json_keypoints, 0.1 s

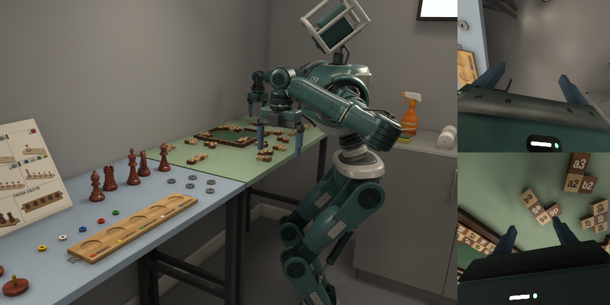R 312 -653 870, 0 1 -100, -85 -53 -1, 73. L 265 439 1012, 0 1 -100, -86 50 0, 110. Base. Camera 353 1590 1373, 5 -95 -31, -100 -6 2
{"right": {"points": [311.9, -654.5, 990.5, 351.5, -628.3, 870.8, 272.3, -677.7, 870.2]}, "left": {"points": [265.6, 437.8, 1132.3, 209.3, 471.2, 1012.6, 321.7, 405.9, 1012.1]}, "base": [0.0, 0.0, 0.000]}

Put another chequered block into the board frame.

{"right": {"points": [277.6, -704.8, 987.5, 321.5, -686.8, 867.8, 234.9, -721.7, 867.2]}, "left": {"points": [265.7, 437.7, 1132.8, 209.4, 471.3, 1013.0, 321.8, 405.9, 1012.5]}, "base": [-0.1, 0.0, 0.000]}
